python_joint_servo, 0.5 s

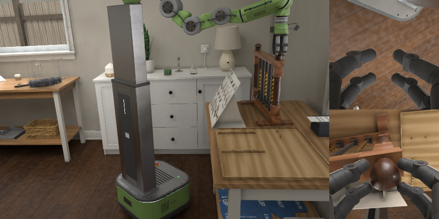R joints 62 51 43 13 129 136 -154, 364 -726 1169, 0 0 -100, -75 -66 0, 35, tips 18 -26 146, 18 25 147, -18 25 146, -18 -25 146. L joints 49 -10 -9 61 144 68 143, 75 287 606, -36 -2 -93, -88 -33 34, 20, tips 18 18 146, 18 -18 146, -18 -18 146, -18 18 146. Torso joints 842. Base. Camera -1099 -1551 1402, 60 74 -31, 77 -64 -5
right.servo_j([1.076, 0.889, 0.753, 0.218, 2.251, 2.368, -2.681])
right.gripper.move(0.035)
right.move_thumb(0.018, -0.026, 0.146)
right.move_index(0.018, 0.025, 0.147)
right.move_middle(-0.018, 0.025, 0.146)
right.move_ring(-0.018, -0.025, 0.146)
left.servo_j([0.851, -0.182, -0.149, 1.062, 2.510, 1.188, 2.503])
left.gripper.move(0.020)
left.move_thumb(0.018, 0.018, 0.146)
left.move_index(0.018, -0.018, 0.146)
left.move_middle(-0.018, -0.018, 0.146)
left.move_ring(-0.018, 0.018, 0.146)
torso.move(0.842)
base.move(0.000, 0.000, 0.000)

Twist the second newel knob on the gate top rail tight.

right.servo_j([1.076, 0.887, 0.748, 0.222, 2.254, 2.363, -2.674])
right.gripper.move(0.019)
right.move_thumb(0.018, -0.017, 0.146)
right.move_index(0.018, 0.017, 0.147)
right.move_middle(-0.018, 0.023, 0.147)
right.move_ring(-0.018, -0.017, 0.146)
left.servo_j([0.849, -0.181, -0.149, 1.061, 2.510, 1.188, 2.504])
left.move_middle(-0.018, -0.019, 0.147)
left.move_ring(-0.018, 0.019, 0.147)
